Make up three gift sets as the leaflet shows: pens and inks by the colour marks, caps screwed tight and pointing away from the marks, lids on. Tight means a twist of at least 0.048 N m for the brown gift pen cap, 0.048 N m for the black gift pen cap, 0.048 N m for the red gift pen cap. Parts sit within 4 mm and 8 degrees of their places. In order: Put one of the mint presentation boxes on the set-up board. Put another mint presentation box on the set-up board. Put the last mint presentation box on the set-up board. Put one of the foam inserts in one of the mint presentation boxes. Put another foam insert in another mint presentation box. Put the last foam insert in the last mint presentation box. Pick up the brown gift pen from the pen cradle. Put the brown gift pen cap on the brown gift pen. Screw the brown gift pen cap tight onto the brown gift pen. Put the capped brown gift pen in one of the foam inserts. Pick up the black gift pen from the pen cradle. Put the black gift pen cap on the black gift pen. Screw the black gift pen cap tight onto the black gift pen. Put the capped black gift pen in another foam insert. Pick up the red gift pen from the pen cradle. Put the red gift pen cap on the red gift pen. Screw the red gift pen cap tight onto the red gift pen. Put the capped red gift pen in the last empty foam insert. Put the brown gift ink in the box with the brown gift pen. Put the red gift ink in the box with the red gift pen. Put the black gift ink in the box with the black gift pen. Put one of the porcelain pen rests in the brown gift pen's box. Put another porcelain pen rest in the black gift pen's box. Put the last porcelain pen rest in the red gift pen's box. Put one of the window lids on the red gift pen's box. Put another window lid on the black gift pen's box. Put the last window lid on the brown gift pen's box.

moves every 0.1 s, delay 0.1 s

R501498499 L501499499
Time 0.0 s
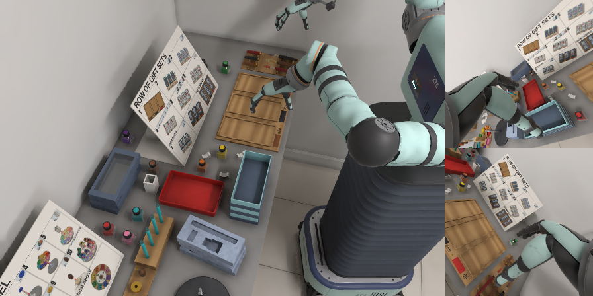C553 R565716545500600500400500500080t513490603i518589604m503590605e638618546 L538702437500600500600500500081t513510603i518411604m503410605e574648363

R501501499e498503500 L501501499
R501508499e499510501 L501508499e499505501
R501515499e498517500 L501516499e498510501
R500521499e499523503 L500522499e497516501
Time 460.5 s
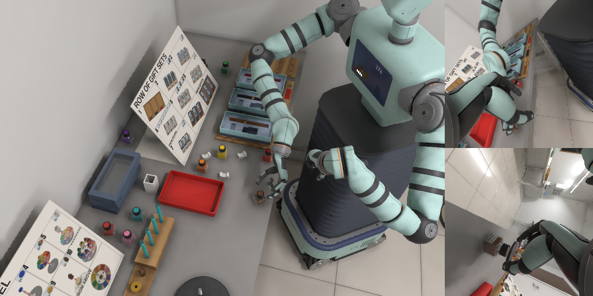C553 R537772415430557458551500414030t513510604i513569605m505537563e538728522 L572751417500600500542500409024t513486604i513436605m506463562e635746370

R501512502500502500500
R501516502e506511499
R502515502e505510499
R501513502e505509499
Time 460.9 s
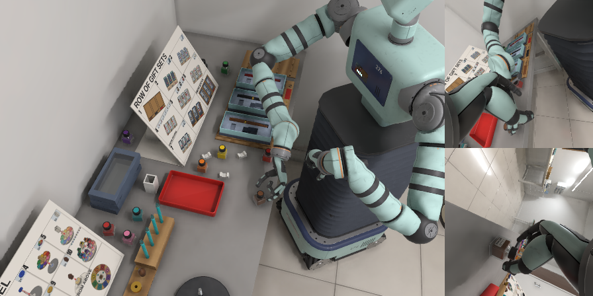C553 R537779415429557459550500413030t513510604i513569605m505537563e540733522 L572751417500600500542500409024t513486604i513436605m506463562e635746370

R501509501e504507499
R501505501e503504499
Re501501499
hold
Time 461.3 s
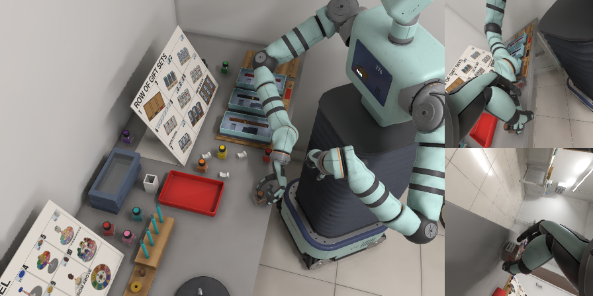C553 R537783415429557459550500413030t513510604i513569605m505537563e541735522 L572751417500600500542500409024t513486604i513436605m506463562e635746370

hold
Rt500503500i500497500
Rt500509500i500492500
Rt500512500i500488500
Rt500511500i500488500
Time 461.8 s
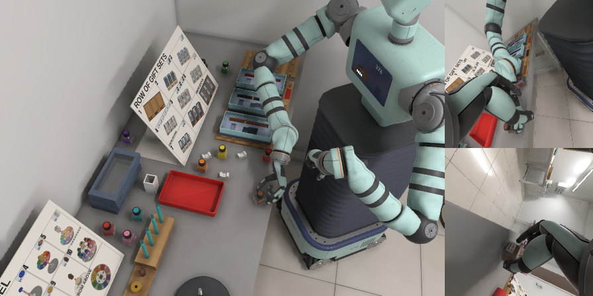C553 R537783415429557459550500413023t513514604i513565605m505537563e541735522 L572751417500600500542500409024t513486604i513436605m506463562e635746370

Rt500510500i500488500
Rt500503499i500496499m500500499
Rt501510497i501489497m500500497
Rt502518494i503482493
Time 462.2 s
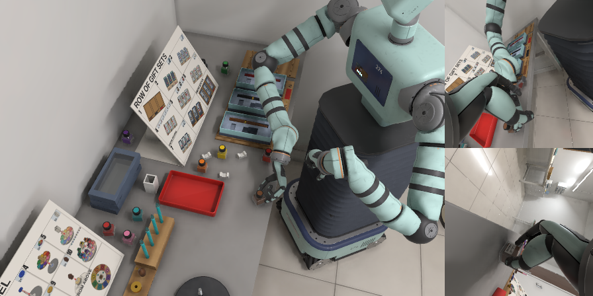C553 R537783415429557459550500413018t512518605i512560606m505537562e541735522 L572751417500600500542500409024t513486604i513436605m506463562e635746370

Rt502520494i503482494m500500497
Rt502522494i503480494m500500497
hold
Rm500500497
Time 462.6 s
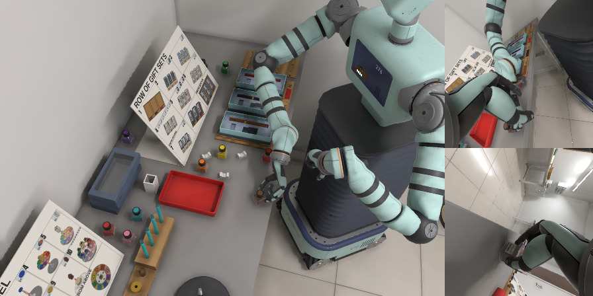C553 R537783415429557459550500413016t513519604i514559605m505537558e541735522 L572751417500600500542500409024t513486604i513436605m506463562e635746370

hold
R500498501
R500495501m500500498
R500491502500501500500
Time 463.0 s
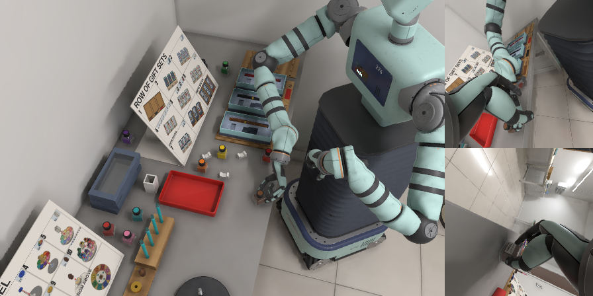C553 R537782415429557459550500413016t513519604i514559605m505537556e541735522 L572751417500600500542500409024t513486604i513436605m506463562e635746370

R500486503
R500482504501501498500m500501498
R499479510503503494500
R498479517505505490500
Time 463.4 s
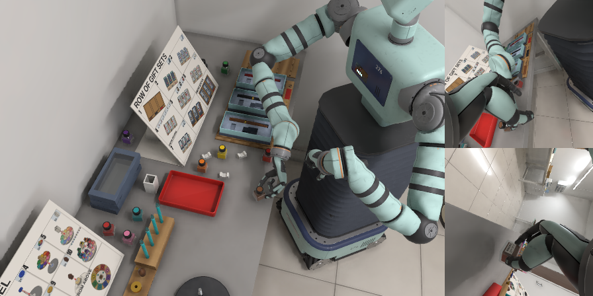C553 R537775418430561462547500412016t513519604i514559605m505538553e538729523 L572751417500600500542500409024t513486604i513436605m506463562e635746370

R497481523507507486500
R496483527509509482500
R495485529509510481500e487466513
R495487529508510480500
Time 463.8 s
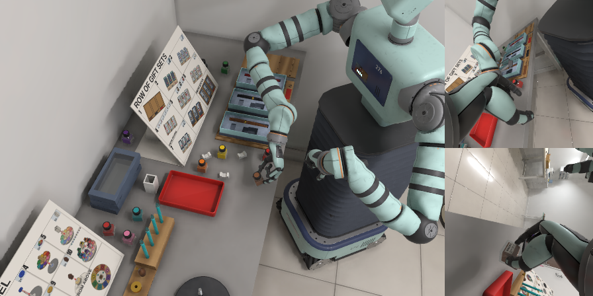C553 R536769429444580478536500407016t513519604i514559605m505538553e532717529 L572751417500600500542500409024t513486604i513436605m506463562e635746370

R495488529507510480500
R495489529506511480500
R494491529505511479500
R494492530505510479500
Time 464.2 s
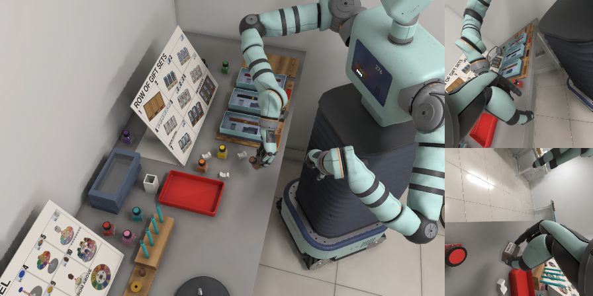C553 R534766440465593491523499403016t512519604i514559605m505538553e530709535 L572751417500600500542500409024t513486604i513436605m506463562e635746370

R494492530504510479500
R494493530503511479500
R494494531502511479500
R494496531501510479500
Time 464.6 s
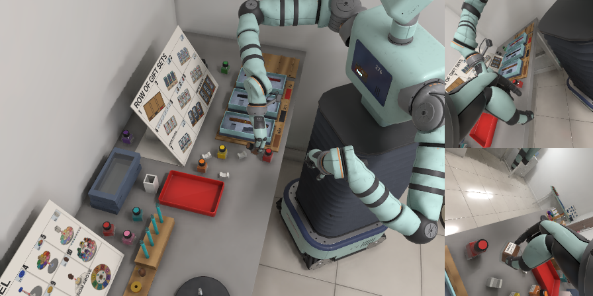C553 R533763453495600499507499400016t512519604i514559605m505538553e530702546 L572751417500600500542500409024t513486604i513436605m506463562e635746370

R494497531500510479500
R494497532500511479500
R494498532499511479500t504521494
R494500531498510479500
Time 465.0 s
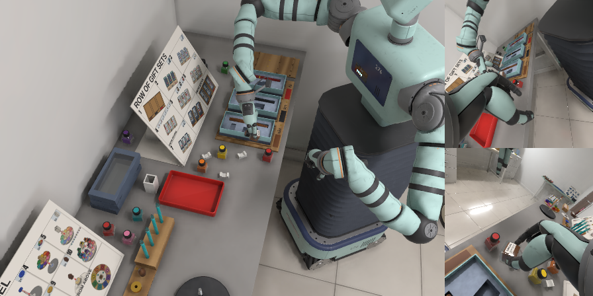C553 R531762469530595496489499401016t512519604i514559605m505538553e533703563 L572751418500600500542500409024t513486604i513436605m506463562e635746370

R494502530497510480500
R496503528497509482500
R497503521498506487500
R498502513499504491500
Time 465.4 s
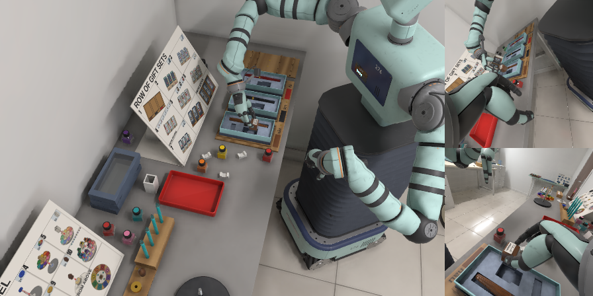C553 R529763479551585487477499403016t514519604i514559605m505538553e537707572 L572751418500600500542500409024t513486604i513436605m506463562e635746370

R500500506
R501499502500501499500
hold
hold
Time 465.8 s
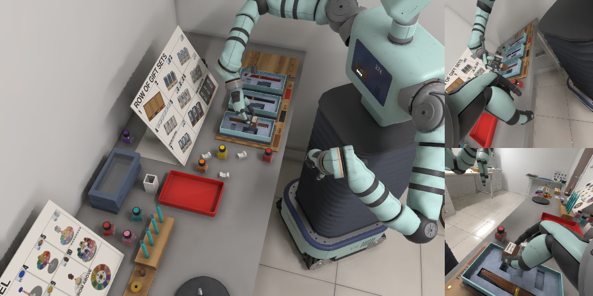C553 R529764481555582485474500403016t514519604i514559605m505538553e539709575 L572751418500600500542500409024t513486604i513436605m506463562e635746370

hold
hold
R501499500
R501499499
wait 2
Rt501521494
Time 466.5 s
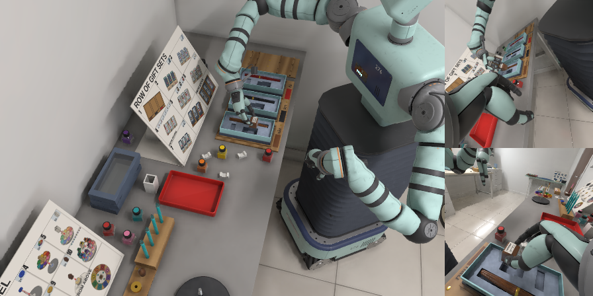C553 R529764481555582485474500403016t514519604i514559605m505538553e539709574 L572751418500600500542500409024t513486604i513436605m506463562e635746370

hold
R502500501499500501500
R502502501498500503500
R501503502496500504500
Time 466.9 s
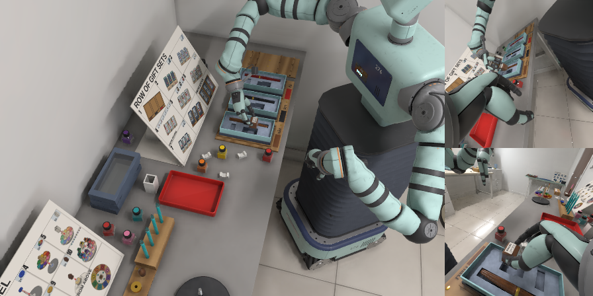C553 R529765481554583484474498403016t513519604i514559605m505538553e539710575 L572751418500600500542500409024t513486604i513436605m506463562e635746370

R501504502496500505500
R502505502496500506500
R502505502495500506500
R502506502496500505500
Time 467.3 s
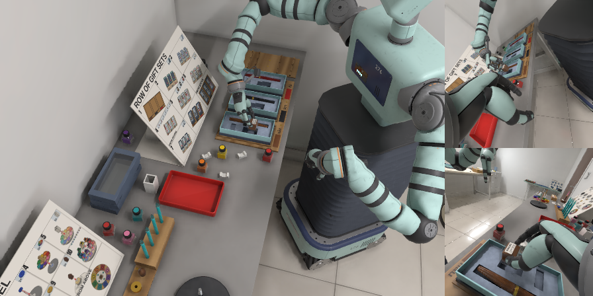C553 R529767482547586479475491404016t513519604i514559605m505538553e540712577 L572751418500600500542500409024t513486604i513436605m506463562e635746370

R502505501497500504500
R501503500498500503500
R501503500499500501500
R501502501
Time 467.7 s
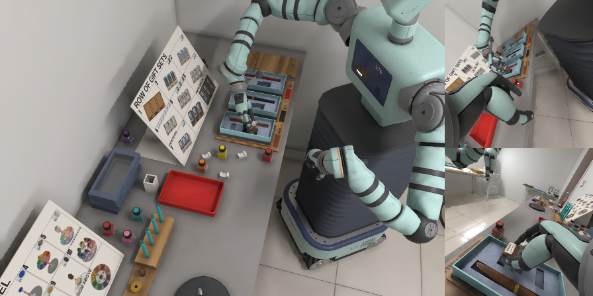C553 R529770482543587476475486404016t513519604i514559605m505538553e542714579 L572751418500600500542500409024t513486604i513436605m506463562e635746370

R501502501
R502501500
R503500500e499498499
R503499501
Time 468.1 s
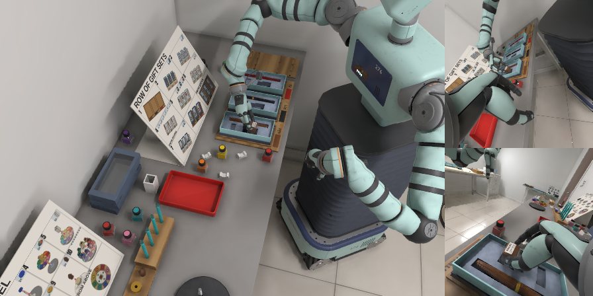C553 R530771482543587476475485404016t513519604i514559605m505538553e542715579 L572751418500600500542500409024t513486604i513436605m506463562e635746370

R502499502
R502499501501500499500
R501500500502500498500
R499502499502500497500
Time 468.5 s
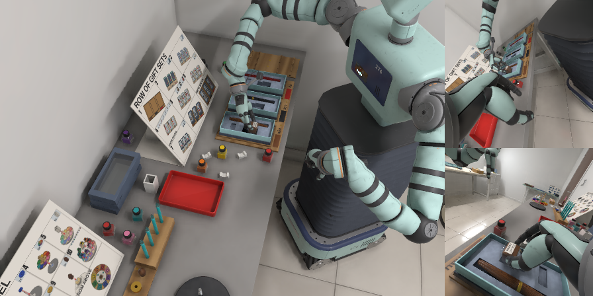C553 R530772482544587477475487404016t513519604i514559605m505538553e542714579 L572751418500600500542500409024t513486604i513436605m506463562e635746370

R499502499503500496500
R499502499504500496500
R499501498504499495500
R499501498504499495500
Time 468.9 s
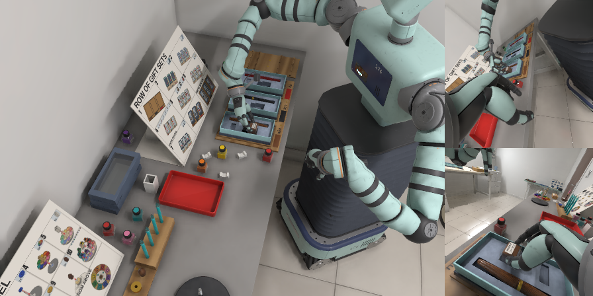C553 R529773482551584482475494403016t513519604i514559605m505538553e540715575 L572751418500600500542500409024t513486604i513436605m506463562e635746370

R499501499504500496500
R499500499503500497500
hold
hold
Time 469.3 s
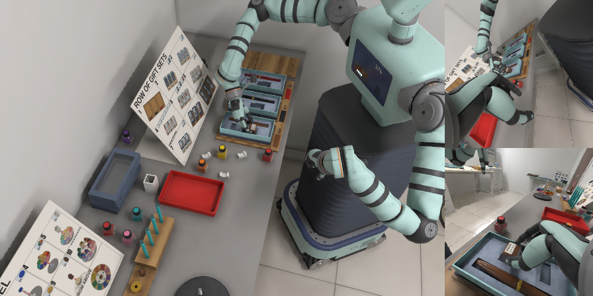C553 R529774481555582485475499403016t513519604i514559605m505538553e539715573 L572751418500600500542500409024t513486604i513436605m506463562e635746370

hold
Rt502514497i501486497
Rt500503499i500497499
Rt500499500i500501500
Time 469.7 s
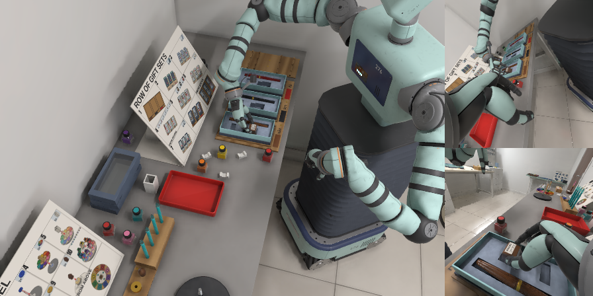C553 R529774481554583485475499403017t513519604i513560606m505538553e539715573 L572751418500600500542500409024t513486604i513436605m506463562e635746370

Rt500499500i500501500
Rt500498500i500501500
Rt500498500i500502500
Rt500497500i500503500
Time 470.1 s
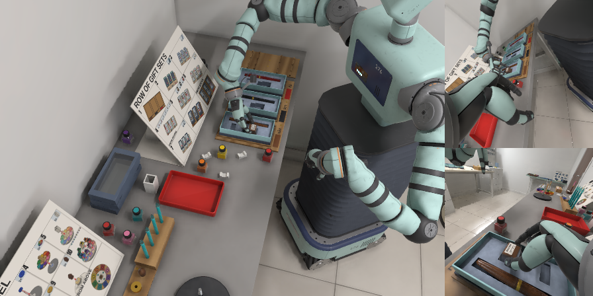C553 R529774481554583485475499403020t513516604i513561606m505538553e539715573 L572751418500600500542500409024t513486604i513436605m506463562e635746370

hold
Ri500503500
hold
Ri501503500
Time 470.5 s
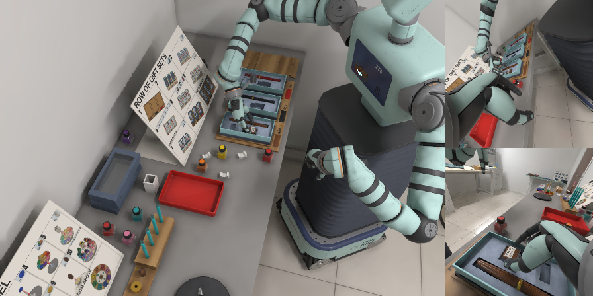C553 R529774481554583485475499403023t513514605i514563605m505538553e539715573 L572751418500600500542500409024t513486604i513436605m506463562e635746370

hold
hold
Ri500502500
Ri499500500
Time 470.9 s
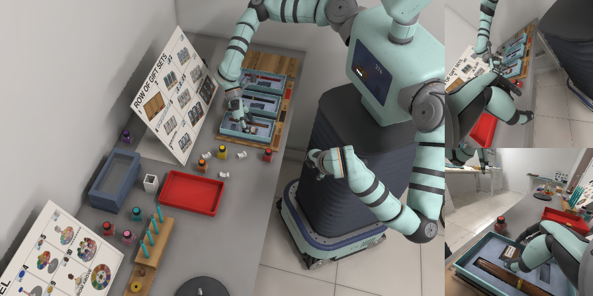C553 R529774481554583485475499403024t513514605i514565605m505538553e539715573 L572751418500600500542500409024t513486604i513436605m506463562e635746370

hold
hold
Ri500499500
hold
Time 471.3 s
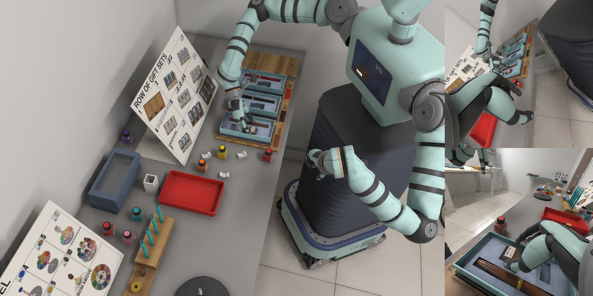C553 R529774481554583485475499403025t513514605i514565605m505538553e539715573 L572751418500600500542500409024t513486604i513436605m506463562e635746370

hold
Ri500499500
hold
hold
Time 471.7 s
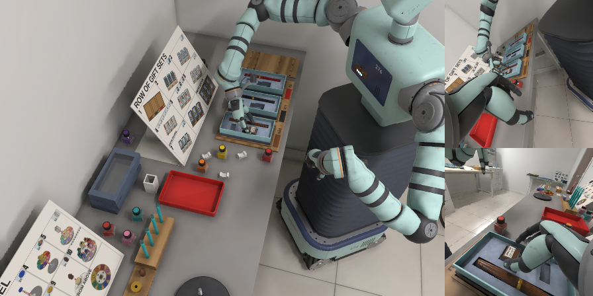C553 R529774481554583485475499403024t513514605i514565605m505538553e539715573 L572751418500600500542500409024t513486604i513436605m506463562e635746370

Ri500499500
hold
R501497501i500498500
R501493501
R501488500i499499500m500499503
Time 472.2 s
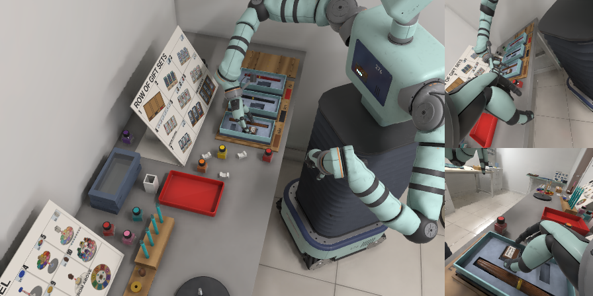C553 R529773481554583485475499403024t513514605i514563605m505538553e539714573 L572751418500600500542500409024t513486604i513436605m506463562e635746370

R502483500i499501500m500500505
R501480500t500501500m500500505
R501480500m500500505
R501484500m500499504
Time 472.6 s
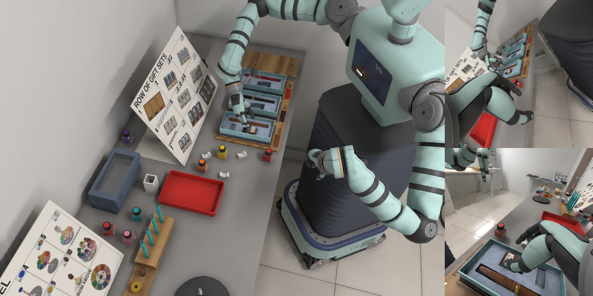C553 R529765481554583485475499403023t513514605i513564605m505538558e539710574 L572751418500600500542500409024t513486604i513436605m506463562e635746370

R501489500m500499504
R501494501
hold
hold
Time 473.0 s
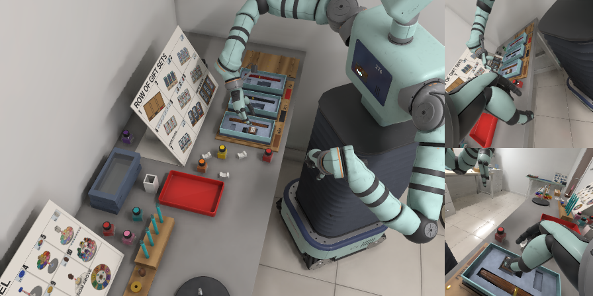C553 R529763481554583485475499403023t513515605i513564605m505536562e539709575 L572751418500600500542500409024t513486604i513436605m506463562e635746370

R501499500
B501503495
B503509484
B506516471
B508524460
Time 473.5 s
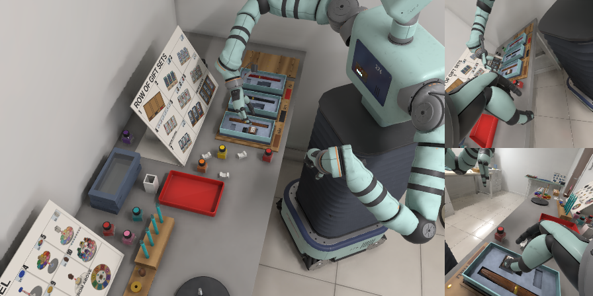C553 R529763483554583483472499404023t513515605i513564605m505536562e543709575 L570751418500600499539499408024t513486604i513436605m506463562e629746366

B511530449
B513535439
B515539433
B516541428
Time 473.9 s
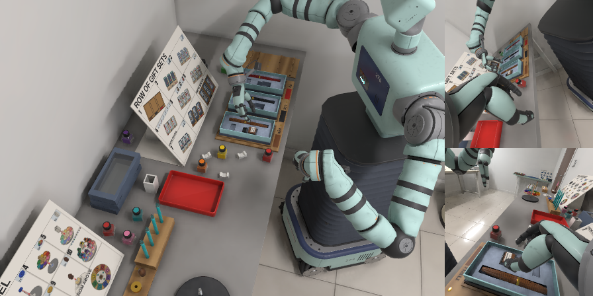C553 R529763486550583475456499410023t513515605i513564605m505536562e559709576 L558751415500600500523500403024t513486604i513436605m506463562e607746355

B517542425
B516542426
B515540429
B515537434
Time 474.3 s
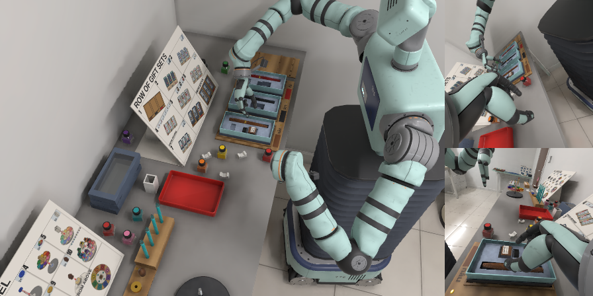C553 R529763491544583465439499421023t513515605i513564605m505536562e574709574 L544751416500600500504500400024t513486604i513436605m506463562e583746348

B513534442
B510529452
B508521463
B505514474
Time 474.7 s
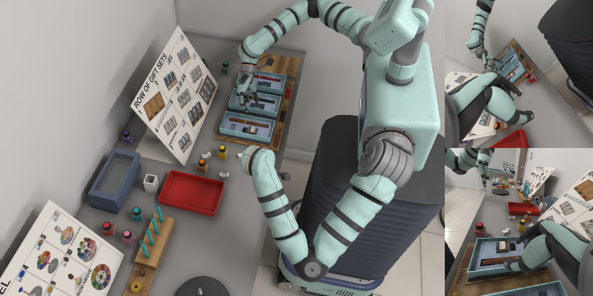C553 R530763496537583457425499434023t513515605i513564605m505536562e592709568 L530751418500600500484500401024t513486604i513436605m506463562e554746344

B502507488
hold
hold
hold
